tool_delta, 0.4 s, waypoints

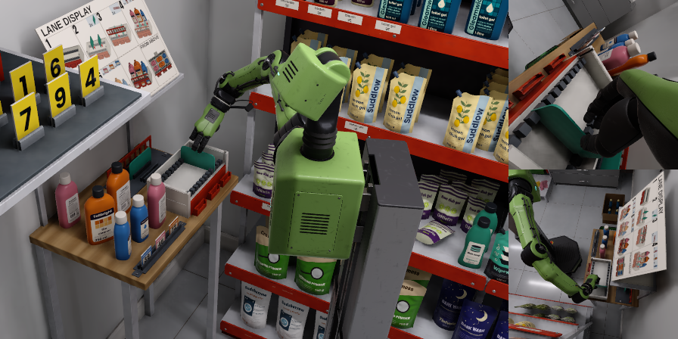R -97 1129 1701, -34 92 19, -38 5 -93, 16, tips 15 31 124, 23 63 126, 6 62 125, -10 40 66. Base. Camera 2125, 4 58 81, 100 -7 0

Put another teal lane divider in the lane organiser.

R429499520509462533505t500497500i500502500m500503501r500500500 B500500500
